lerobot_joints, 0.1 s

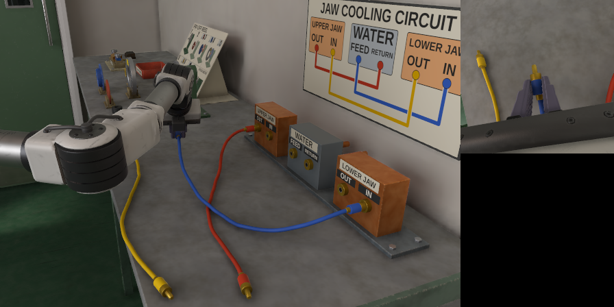R joints 31 90 -84 104 -77 60 -20, 698 315 939, -2 61 -79, 100 2 -1, 16. Torso joints 599. Base. Camera 693 -759 1334, 12 91 -39, 99 -14 -1
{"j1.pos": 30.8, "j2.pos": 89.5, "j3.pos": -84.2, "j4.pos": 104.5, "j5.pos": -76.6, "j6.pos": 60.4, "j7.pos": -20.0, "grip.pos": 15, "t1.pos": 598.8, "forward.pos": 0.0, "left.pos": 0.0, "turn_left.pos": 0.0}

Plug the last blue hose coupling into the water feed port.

{"j1.pos": 33.5, "j2.pos": 91.9, "j3.pos": -84.4, "j4.pos": 105.5, "j5.pos": -79.5, "j6.pos": 58.1, "j7.pos": -11.0, "grip.pos": 0, "t1.pos": 598.8, "forward.pos": 0.0, "left.pos": 0.0, "turn_left.pos": 0.0}
